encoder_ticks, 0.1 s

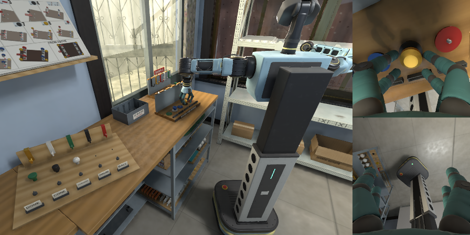R joints 121 84 -110 132 -80 96 1, 347 -300 271, 0 0 -100, -68 -73 0, 112, tips 19 -66 131, 19 66 131, -19 66 131, -19 -66 131. L joints 80 74 -105 85 -91 64 -46, 445 463 57, 0 0 -100, 53 -85 0, 40, tips 18 28 131, 19 -28 131, -19 -27 131, -19 28 131. Torso joints 827. Base. Camera -832 570 676, 85 -2 -52, -2 -100 0
3428,3006,794,3551,1134,3140,2060,112,19,-66,131,19,66,131,-19,66,131,-19,-66,131,2954,2890,848,3018,1016,2781,1519,40,18,28,131,19,-28,131,-19,-27,131,-19,28,131,827,0,0,2048

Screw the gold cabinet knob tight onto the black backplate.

3428,3006,794,3550,1134,3140,2060,112,19,-66,131,19,66,131,-19,66,131,-19,-66,131,2948,2875,858,3010,1014,2784,1923,40,18,28,131,19,-28,131,-19,-28,131,-19,28,131,827,0,0,2048
